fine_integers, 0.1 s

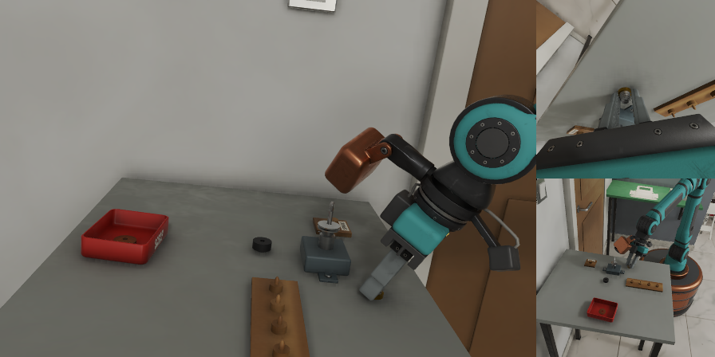R 537 -485 16, 30 -31 -90, 71 70 0, 20. Camera 825 17 293, -25 -93 -27, -97 23 11
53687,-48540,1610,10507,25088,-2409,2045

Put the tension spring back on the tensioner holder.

53767,-48728,3250,10624,25060,-2428,34
